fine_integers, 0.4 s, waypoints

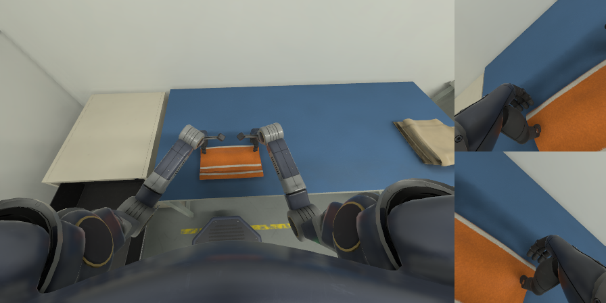R 500 -157 250, -11 0 -99, 99 0 -11, 41, tips 15 19 124, 21 75 125, 4 75 125, -13 76 122, -28 78 109. L 500 88 252, -11 0 -99, -99 0 11, 42, tips 15 -18 124, 21 -75 125, 4 -75 125, -13 -76 122, -27 -77 110. Base. Head -3 60. Camera 99 -4 904, 49 -3 -87, -5 -100 0
49988,-15746,25014,-21691,-21596,1155,4109,1451,1900,12395,2119,7484,12513,384,7534,12510,-1253,7570,12164,-2804,7755,10926,49960,8776,25158,21613,-21697,-1171,4167,1502,-1817,12395,2137,-7476,12530,411,-7493,12535,-1256,-7602,12184,-2712,-7748,10955,0,0,0,-506,10512

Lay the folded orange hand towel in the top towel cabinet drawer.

50030,-15724,22996,-21753,-21665,1038,4100,1470,1911,12397,2114,7434,12510,387,7540,12506,-1249,7543,12162,-2798,7773,10924,49988,8755,23162,21638,-21735,-1093,4184,1515,-1846,12396,2133,-7485,12527,414,-7495,12530,-1252,-7577,12108,-2751,-7719,10956,1,10,1,-508,10512
